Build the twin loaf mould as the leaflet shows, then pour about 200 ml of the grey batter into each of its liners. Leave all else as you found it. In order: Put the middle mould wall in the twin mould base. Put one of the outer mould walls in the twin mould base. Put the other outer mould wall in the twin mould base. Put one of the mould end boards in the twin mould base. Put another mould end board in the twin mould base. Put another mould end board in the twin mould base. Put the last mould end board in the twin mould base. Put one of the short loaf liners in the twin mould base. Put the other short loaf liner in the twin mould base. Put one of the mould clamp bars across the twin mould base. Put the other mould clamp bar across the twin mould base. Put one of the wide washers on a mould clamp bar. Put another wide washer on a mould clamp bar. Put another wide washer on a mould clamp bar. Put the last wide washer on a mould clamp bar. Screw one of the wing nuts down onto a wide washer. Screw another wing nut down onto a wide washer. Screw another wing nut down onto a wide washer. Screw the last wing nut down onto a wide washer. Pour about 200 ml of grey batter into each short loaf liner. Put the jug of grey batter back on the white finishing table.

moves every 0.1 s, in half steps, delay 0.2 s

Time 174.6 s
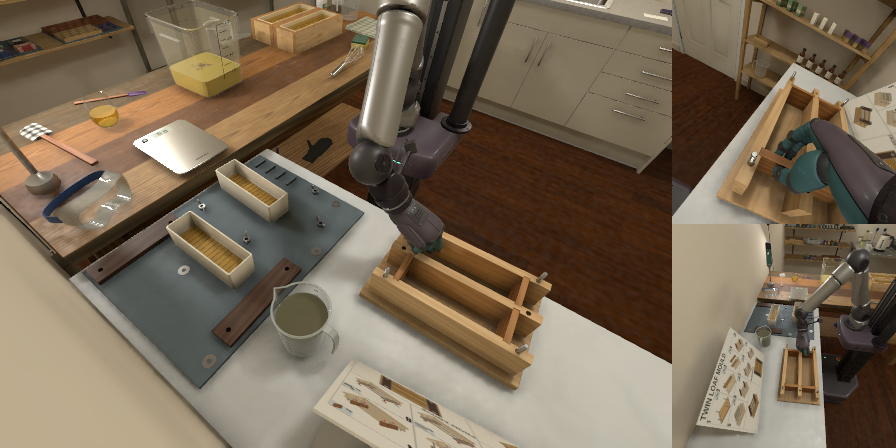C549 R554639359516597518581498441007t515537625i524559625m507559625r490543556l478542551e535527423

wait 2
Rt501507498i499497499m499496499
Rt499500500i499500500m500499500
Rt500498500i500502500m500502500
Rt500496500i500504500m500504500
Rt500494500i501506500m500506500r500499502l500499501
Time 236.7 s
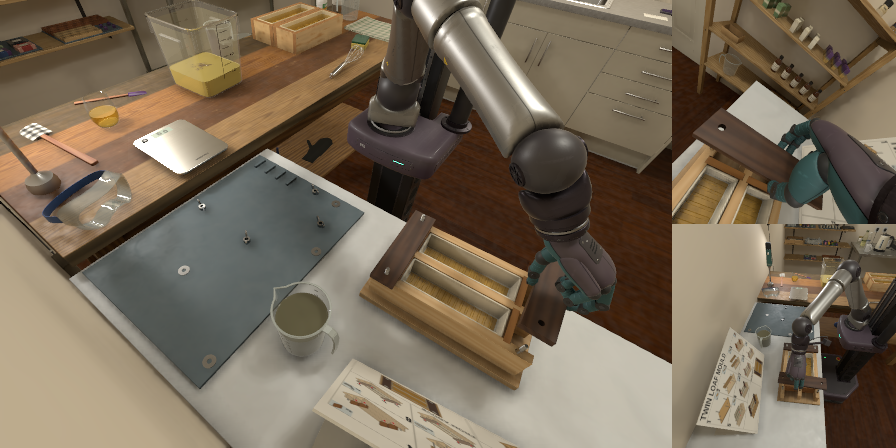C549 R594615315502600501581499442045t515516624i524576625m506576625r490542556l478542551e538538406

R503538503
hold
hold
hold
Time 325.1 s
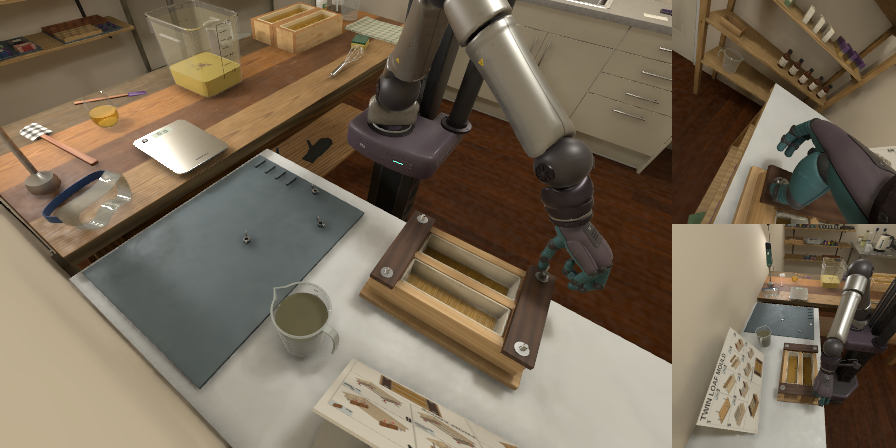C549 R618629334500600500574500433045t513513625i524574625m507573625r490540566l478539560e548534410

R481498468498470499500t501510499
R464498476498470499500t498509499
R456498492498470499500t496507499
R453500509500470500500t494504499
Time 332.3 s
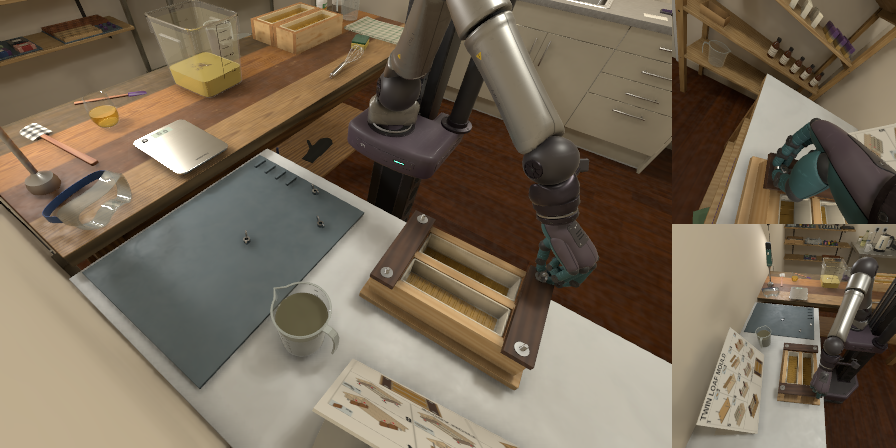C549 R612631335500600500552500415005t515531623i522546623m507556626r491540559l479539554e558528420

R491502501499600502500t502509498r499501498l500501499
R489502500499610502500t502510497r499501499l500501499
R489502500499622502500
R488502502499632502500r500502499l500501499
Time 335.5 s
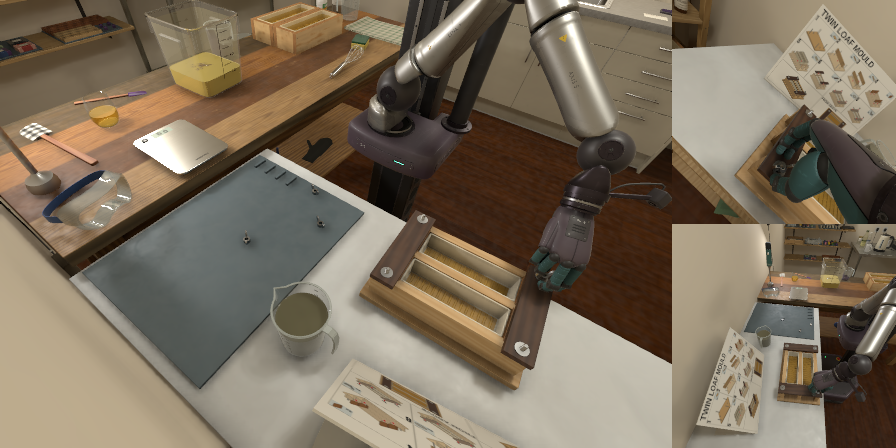C549 R610631334500600500460499408028t515525624i524568625m507569626r490540566l478539559e588532431

R499452502
R499436502
R499436502
R499454502
hold
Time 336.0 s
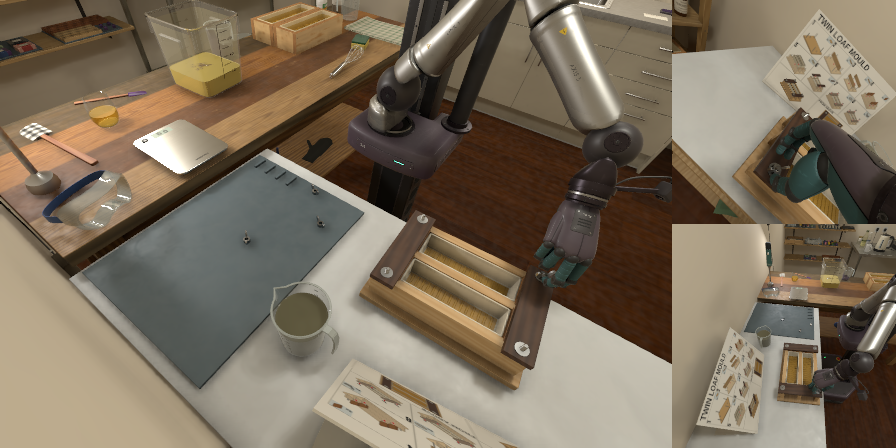C549 R610624334500600500460499408028t515525624i524568625m507569626r490540566l478539559e585530433

hold
hold
hold
hold
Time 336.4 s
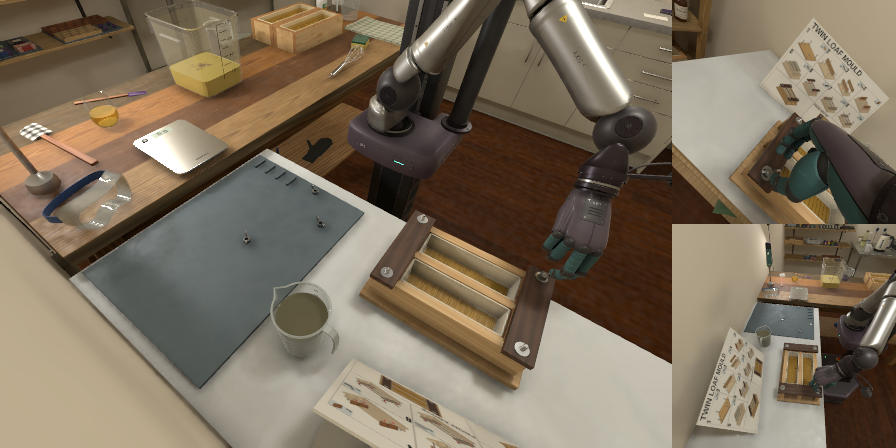C549 R610620334500600500460499408028t515525624i524568625m507569626r490540566l478539559e584529433

B499505500
B497513500
B494522500
B492530500
B490538500
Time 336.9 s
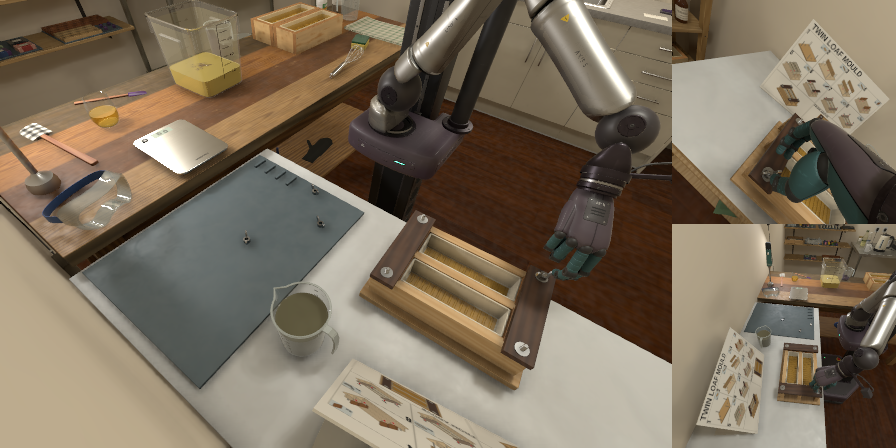C549 R613620333500600500460500408028t515525624i524568625m507569626r490540566l478539559e589529431

B488546500
B487552500
B486557501
B485560501
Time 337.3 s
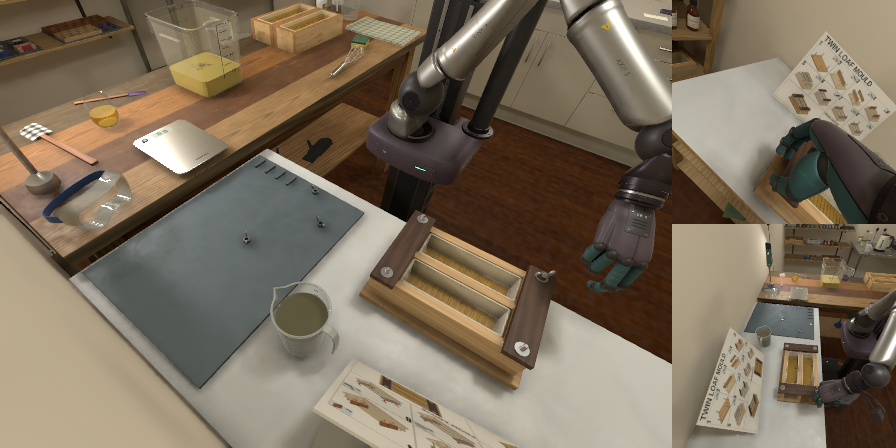C549 R627620327500600500460500408028t515525624i524568625m507569626r490540566l478539559e601529426

B484562500
B484564500
B484564500
B484563500
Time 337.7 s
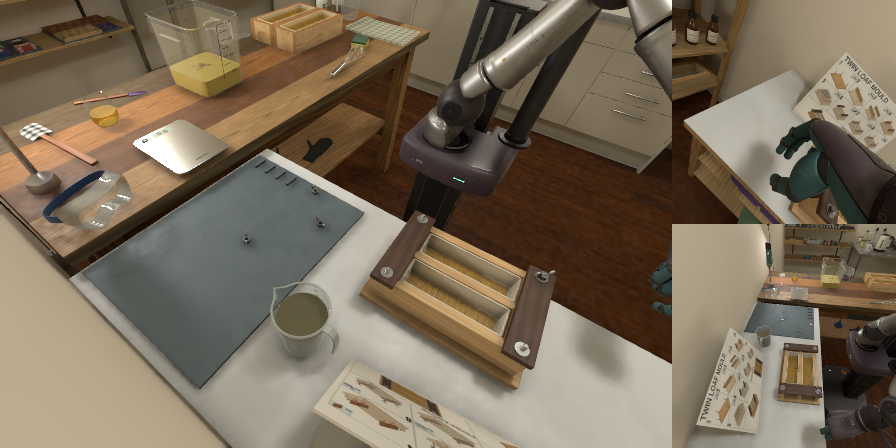C549 R652620317500600500461500408028t515525624i524568625m507569626r490540566l478539559e626529416

B484560500
B485556500
B487551500
B489545500
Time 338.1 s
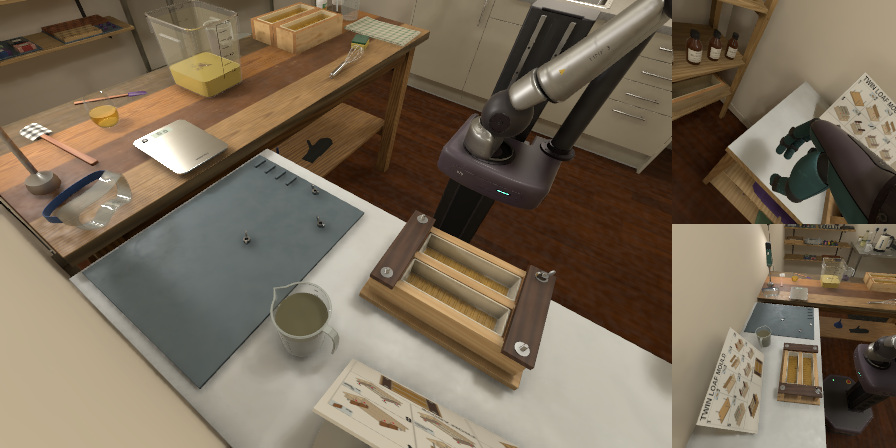C549 R681620305500600500461500408028t515525624i524568625m507569626r490540566l478539559e657529403

B491538501
B492530501
R497498503 B494521500
B497512500
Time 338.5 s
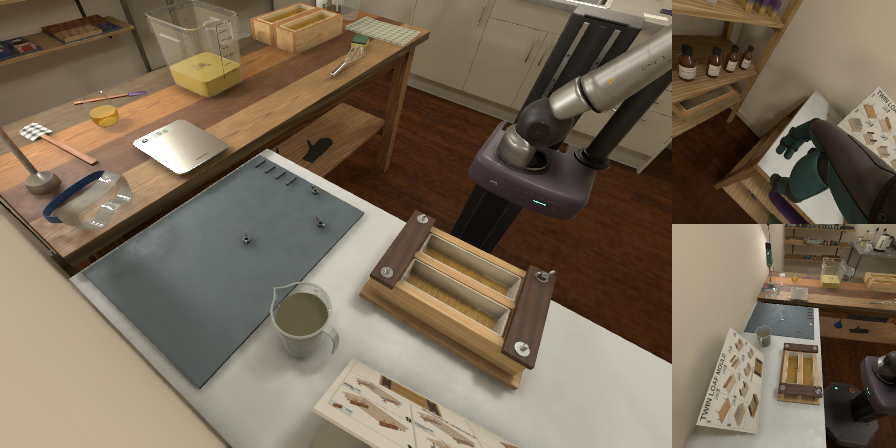C549 R699620298500600500461499408028t515525624i524568625m507569626r490540566l478539559e673529397

hold
hold
hold
hold
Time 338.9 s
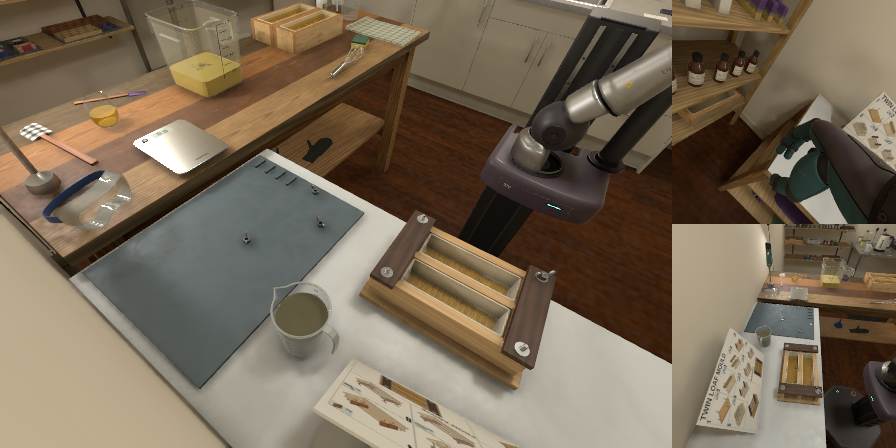C549 R703620297500600500461499408028t515525624i524568625m507569626r490540566l478539559e676529396

hold
hold
hold
R469498511500506500500
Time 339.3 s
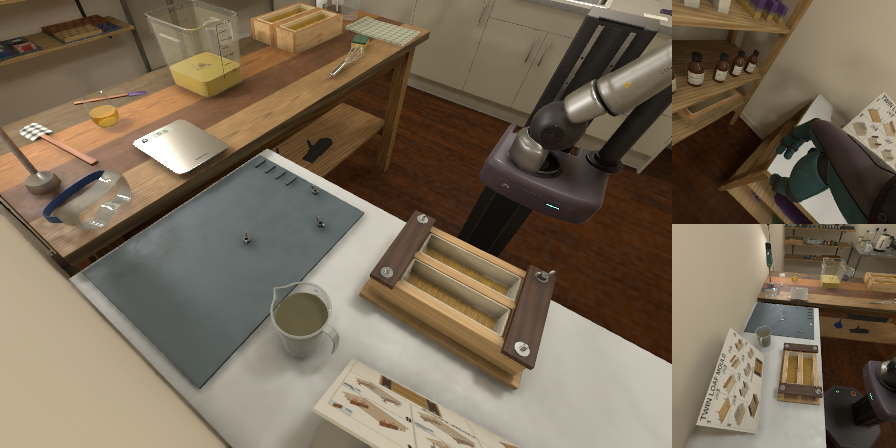C549 R703620297500600500461499408028t515525624i524568625m507569626r490540566l478539559e676529396

R437498521500512500500
R398498531500520500500
R375496539500526500500
R363498543500528500500
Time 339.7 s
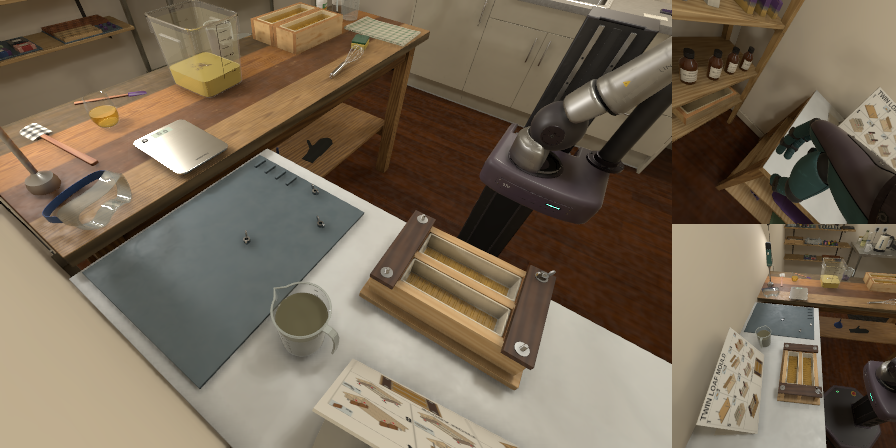C549 R695620299500600500456499410028t515525624i524568625m507569626r490540566l478539559e674527398

R356498544500530500500
R353498545500530500500
R353498547500530500500
R353498547500530500500
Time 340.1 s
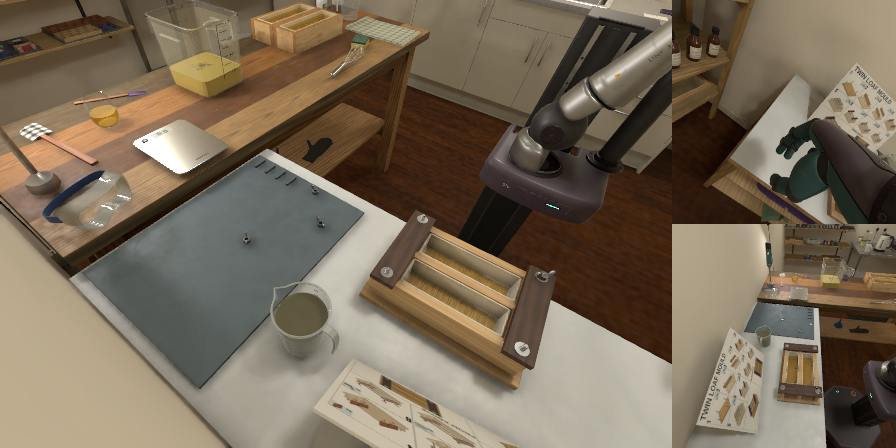C549 R674620305500600499443500418028t515525624i524568625m507569626r490540566l478539559e666523403

R353498547500530500500
R355498546502528501500
R355498546502528501500
R355498546502526501500
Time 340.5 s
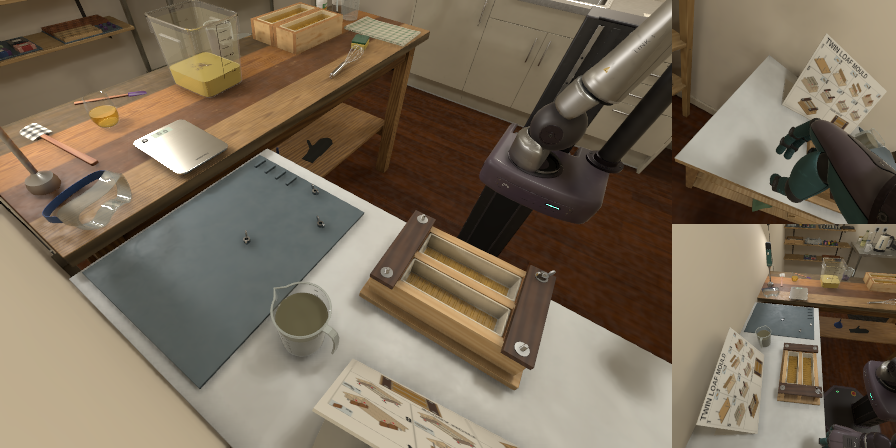C549 R654619311500600499432500427028t515525624i524568625m507569626r490540566l478539559e660520407

R353498547500526500500
R353500547500524500500
R353500547499522502500
R354500548499522502500
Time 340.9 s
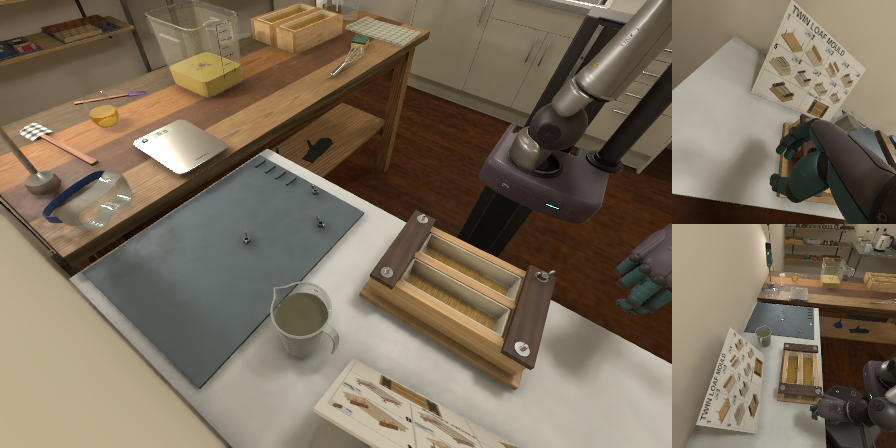C549 R631619318500600500422500437028t515525624i524568625m507569626r490540566l478539559e653518411

R354500548500522500500
R355498546500522500500
R353498547500522500500
R355498546499522502500
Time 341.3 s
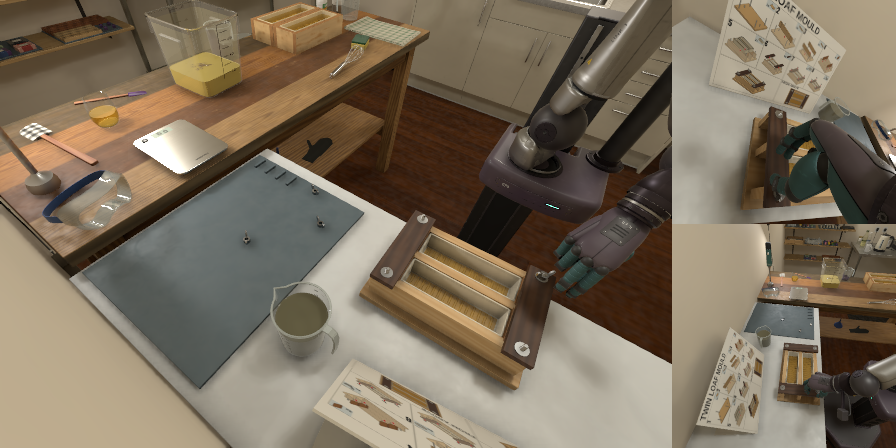C549 R605619325500600500414500448028t515525624i524568625m507569626r490540566l478539559e648518413

R353498547499520502500
R354498548499518502500
R353498547500518500500
R353498547500516500500
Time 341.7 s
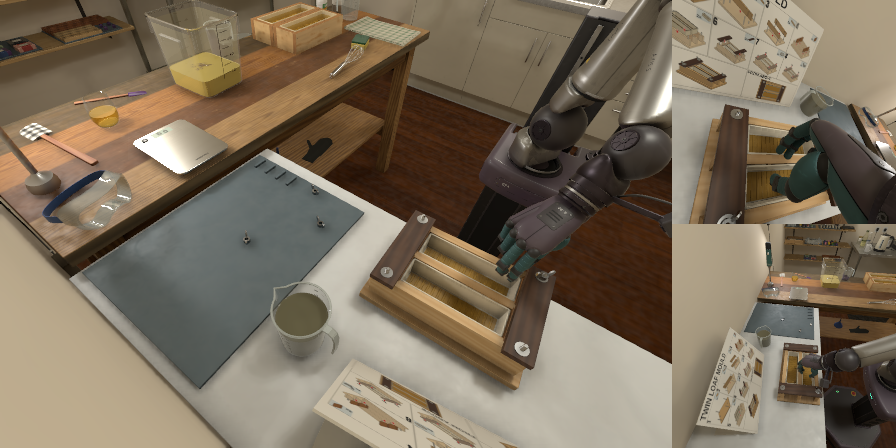C549 R583619332500600500409500458028t515525624i524568625m507569626r490540566l478539559e646518408

R353498547500516500500
R353500547499514502500
R353500547499514502500
R353500547499514502500
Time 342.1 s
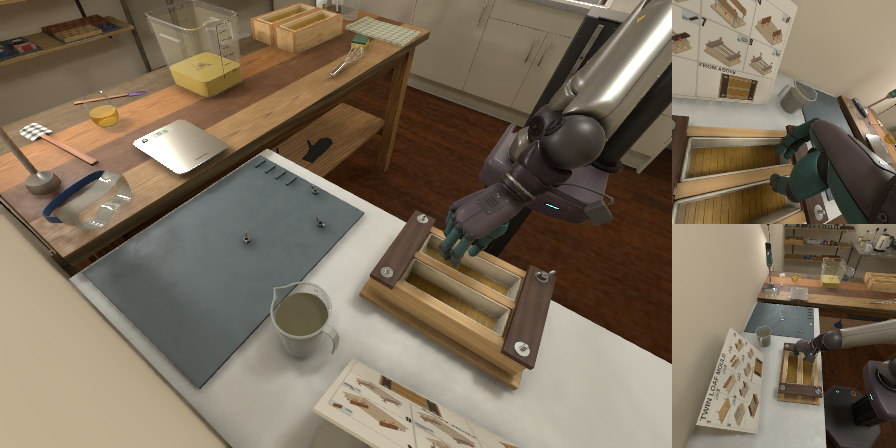C549 R563619338501600500406501465028t515525624i524568625m507569626r490540566l478539559e643519402

R354498548499514502500
R354498548499514502500
R354498548500514500500
R354498548500512500500
